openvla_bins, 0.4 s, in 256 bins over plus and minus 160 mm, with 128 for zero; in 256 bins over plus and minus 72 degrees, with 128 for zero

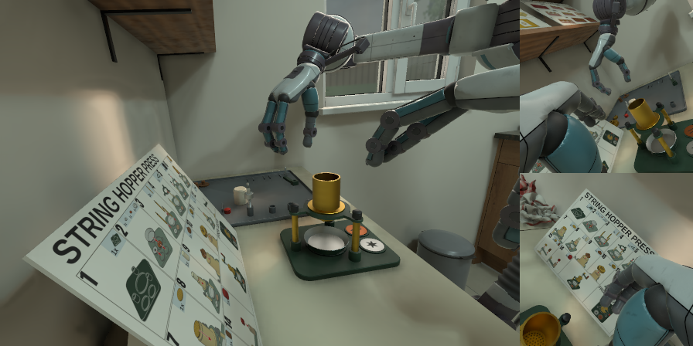R 76 -69 523, 6 95 30, -84 21 -49, 59, tips 21 18 153, 33 97 155, 9 98 155. L 205 16 268, -21 76 61, 57 60 -56, 119, tips 21 14 152, 30 -130 154, 6 -130 154. Base. Camera 344, -7 -95 -30

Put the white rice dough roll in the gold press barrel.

100 138 175 128 131 129 90 129 141 127 128 121 127 128 121 127 128 128 128 128 128 128 255 128 128 128 128 128 128 128 128 128 128 128 128
